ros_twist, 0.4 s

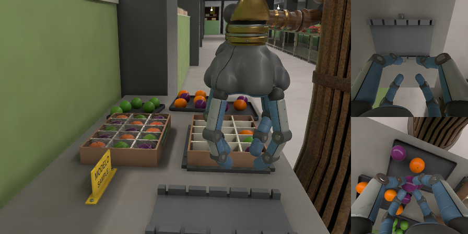R 280 -286 937, 0 0 -100, 73 68 0, 31, tips 0 -26 178, 25 -1 178, 0 25 178, -26 0 178. L 639 503 980, 0 0 -100, -92 -40 0, 55, tips 0 37 179, 37 0 179, 0 -37 178, -37 0 179. Camera 891 965 1195, -27 -92 -28, -96 28 0

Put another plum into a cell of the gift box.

right_twist: {linear: {x: 0.070, y: 0.230, z: 0.003}, angular: {x: 0.00, y: 0.00, z: -0.29}}
right_gripper: {position: 0.017}
right_thumb: {thumb_x: 0.000, thumb_y: 0.000, thumb_z: 0.000}
right_index: {index_x: 0.000, index_y: 0.000, index_z: 0.000}
right_middle: {middle_x: 0.000, middle_y: 0.000, middle_z: 0.000}
right_ring: {ring_x: 0.000, ring_y: 0.000, ring_z: 0.000}
left_twist: {linear: {x: 0.000, y: 0.001, z: -0.001}, angular: {x: 0.00, y: 0.00, z: 0.00}}
left_gripper: {position: 0.055}
left_thumb: {thumb_x: 0.000, thumb_y: 0.000, thumb_z: 0.000}
left_index: {index_x: 0.000, index_y: 0.000, index_z: 0.000}
left_middle: {middle_x: 0.000, middle_y: 0.000, middle_z: 0.000}
left_ring: {ring_x: 0.000, ring_y: 0.000, ring_z: 0.000}
